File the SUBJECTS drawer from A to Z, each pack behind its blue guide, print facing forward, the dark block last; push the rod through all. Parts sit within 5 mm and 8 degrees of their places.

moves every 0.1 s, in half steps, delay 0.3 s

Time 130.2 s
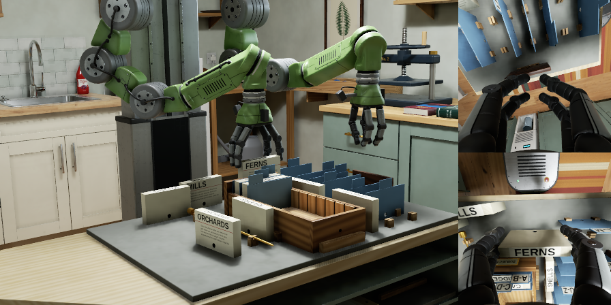C511 R515583642500600500582500557093t518442649i518551650m482568647r482432647e445545664 L590573647500600499469501595015t518515646i518484646m482484647r482516647e537532700

B500510500
B500510500
B500509500
B500508500
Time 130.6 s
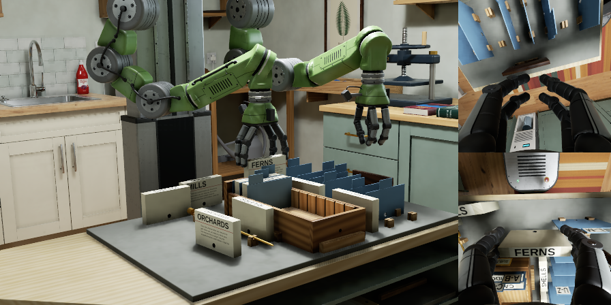C511 R519583644500600500582500557093t518442649i518551650m482568647r482432647e450545667 L594573650500600499469501595015t518515646i518484646m482484647r482516647e542532703

B500508500
B500507500
B500505500
B500503500
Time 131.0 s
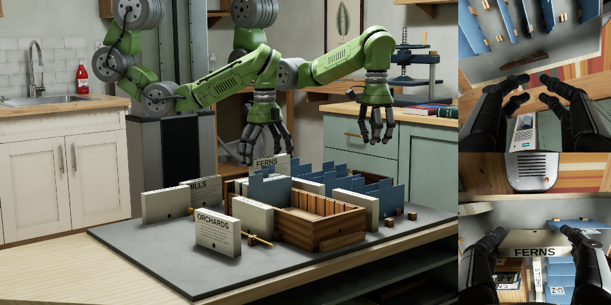C511 R522583646500600500582500557093t518442649i518551650m482568647r482432647e452545669 L597573652500600499469501595015t518515646i518484646m482484647r482516647e544532704

hold
hold
B500502500
B500503500
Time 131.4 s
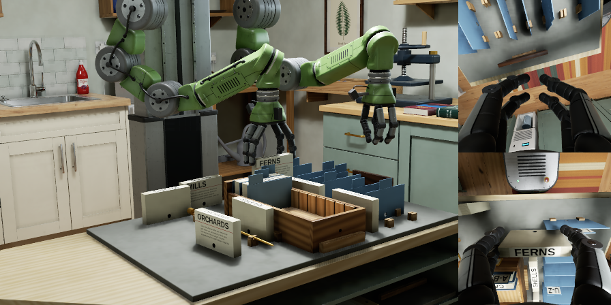C511 R524583648500600500582500557093t518442649i518551650m482568647r482432647e454545670 L599573653500600499469501595015t518515646i518484646m482484647r482516647e546532706

B500505500
B500506500
B500508499
B500508499
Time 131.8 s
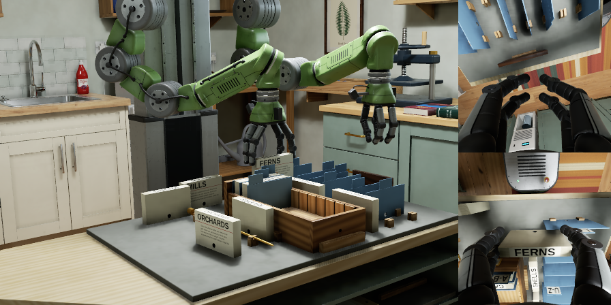C511 R524583648500600500582500557093t518442649i518551650m482568647r482432647e455545670 L599573653500600499469500595015t518515646i518484646m482484647r482516647e547532706

B500509500
B500510501
B500510500
B500510500
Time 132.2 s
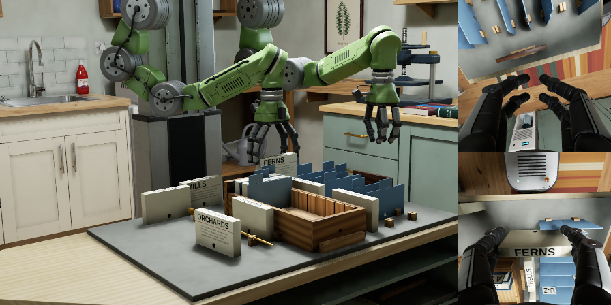C511 R527583650500600500582500557093t518442649i518551650m482568647r482432647e457545672 L602573655500600499470501595015t518515646i518484646m482484647r482516647e549532708

B500510500
B500510500
B500509500
B500508500
